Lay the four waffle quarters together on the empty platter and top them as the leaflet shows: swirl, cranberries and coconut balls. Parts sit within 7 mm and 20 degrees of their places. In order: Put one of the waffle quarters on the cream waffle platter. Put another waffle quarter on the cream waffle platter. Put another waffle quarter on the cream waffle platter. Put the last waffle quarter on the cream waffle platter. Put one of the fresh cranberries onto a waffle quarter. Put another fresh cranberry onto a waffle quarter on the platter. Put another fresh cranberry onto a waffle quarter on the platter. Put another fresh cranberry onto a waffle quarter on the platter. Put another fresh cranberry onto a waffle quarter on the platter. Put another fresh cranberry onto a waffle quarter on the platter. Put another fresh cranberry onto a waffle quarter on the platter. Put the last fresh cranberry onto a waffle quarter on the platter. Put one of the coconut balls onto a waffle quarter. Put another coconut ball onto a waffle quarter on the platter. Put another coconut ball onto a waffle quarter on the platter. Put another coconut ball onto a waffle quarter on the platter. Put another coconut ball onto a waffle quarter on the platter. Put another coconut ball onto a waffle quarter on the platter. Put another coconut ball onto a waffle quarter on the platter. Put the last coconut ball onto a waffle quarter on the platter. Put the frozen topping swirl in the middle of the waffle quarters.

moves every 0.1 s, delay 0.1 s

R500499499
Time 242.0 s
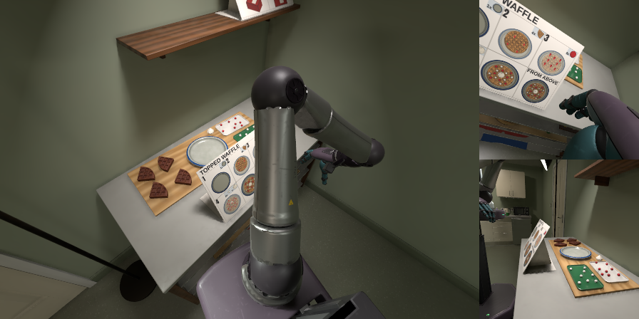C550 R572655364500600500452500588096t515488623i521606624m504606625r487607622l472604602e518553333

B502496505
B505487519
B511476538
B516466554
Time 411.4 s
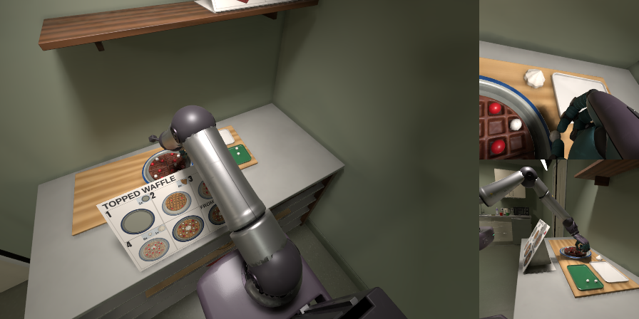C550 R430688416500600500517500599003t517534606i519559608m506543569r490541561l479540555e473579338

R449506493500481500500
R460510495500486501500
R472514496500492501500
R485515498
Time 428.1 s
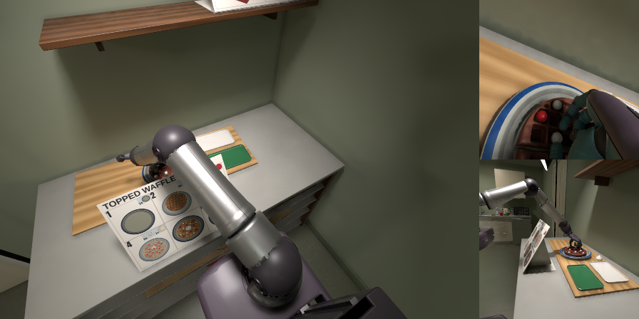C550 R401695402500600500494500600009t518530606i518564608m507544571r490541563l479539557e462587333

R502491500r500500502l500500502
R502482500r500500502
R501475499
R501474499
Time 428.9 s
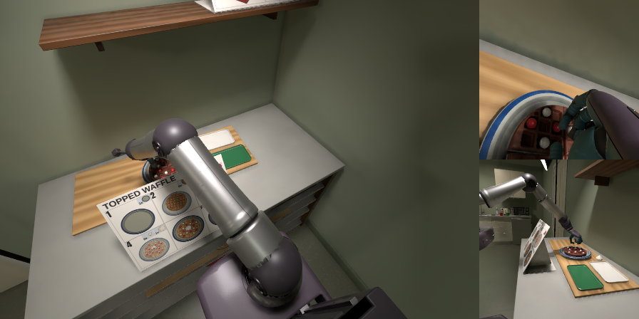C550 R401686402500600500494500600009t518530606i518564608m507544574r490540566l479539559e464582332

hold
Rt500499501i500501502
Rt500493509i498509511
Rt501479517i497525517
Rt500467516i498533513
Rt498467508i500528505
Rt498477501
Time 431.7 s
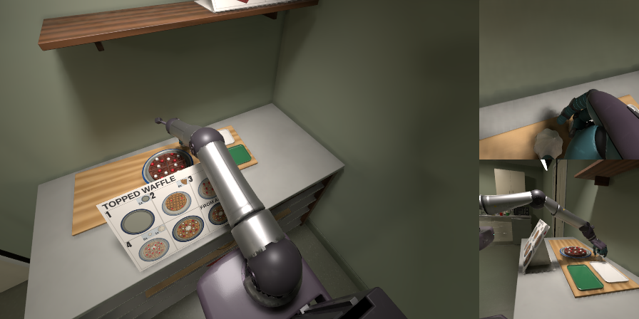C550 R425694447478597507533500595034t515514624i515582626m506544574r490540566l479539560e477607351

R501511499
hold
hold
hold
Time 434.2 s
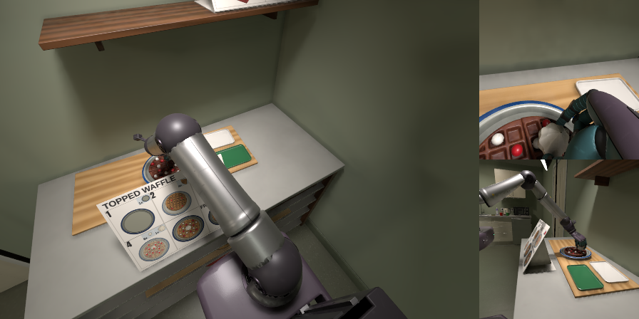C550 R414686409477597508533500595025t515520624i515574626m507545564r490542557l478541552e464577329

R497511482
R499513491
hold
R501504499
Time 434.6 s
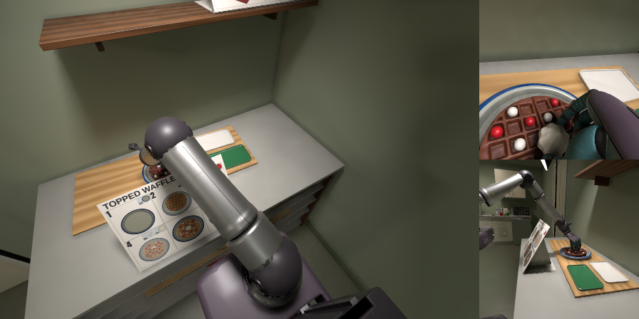C550 R412690403478597508533500594025t515520624i515574626m507545564r490542557l478541552e462578327

hold
hold
Rt500504499i500496499
R501497500t501500500i500499500
R501488500t500498500i500502500
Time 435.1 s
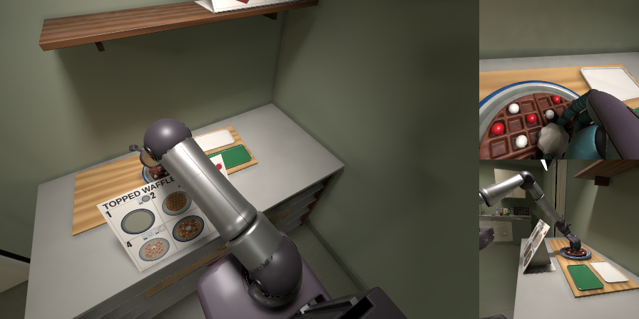C550 R412691402478597508533500595025t515519624i515574625m507545564r490542557l478541552e462578327

R501477500t500496500i500504500
R502461500t499490500i500511500m500499502r500500502l500500502
R502449499t500479500i500521500m500499505r501498503l501498503
R502442499t501476500i501524499m500500506r500499506l500499503
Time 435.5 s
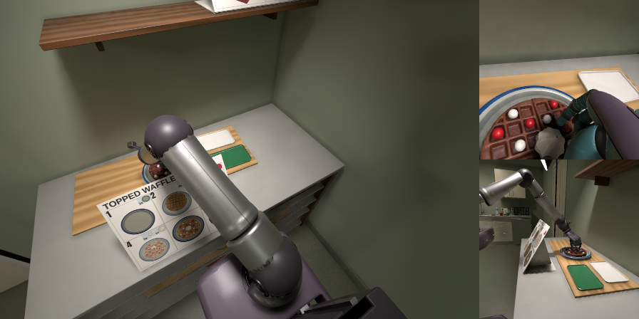C550 R412683403478597508533500595036t515513625i515582626m507544565r490542558l478541553e466572326

R501443499t501481499m500500506l501498503e524472495
R501451499t500488498i500510498m500500505r500500504l501498503
R502462500l501499503
R501476500m500500502r500500502
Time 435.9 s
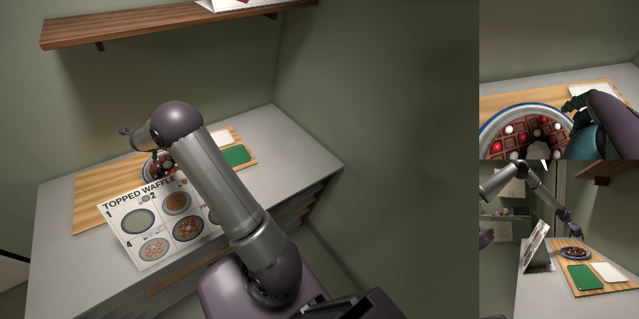C550 R412665403478597508533500594070t516489624i515604624m507544573r490540564l479539557e473563324

hold
Rr500500501l500500501
R501498500
hold
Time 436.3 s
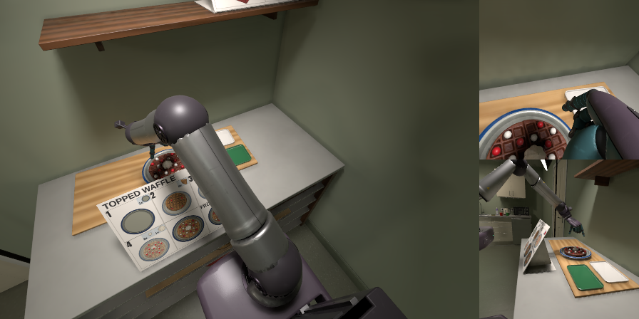C550 R412661403478597508533500595072t515488623i515606624m507544574r490540566l479539559e474562323

hold
hold
hold
hold
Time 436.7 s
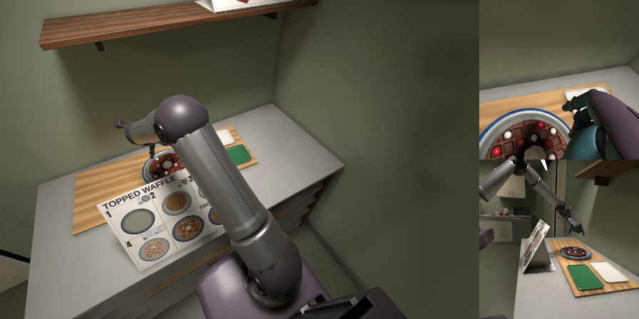C550 R412660403478597508533500595072t515487623i515606624m507544574r490540566l479539559e474562323

hold
hold
hold
hold
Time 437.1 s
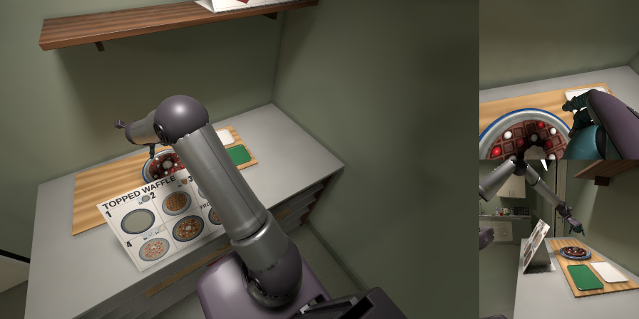C550 R412660403478597508533500595072t515487623i515606624m507544574r490540566l479539559e474562323

done
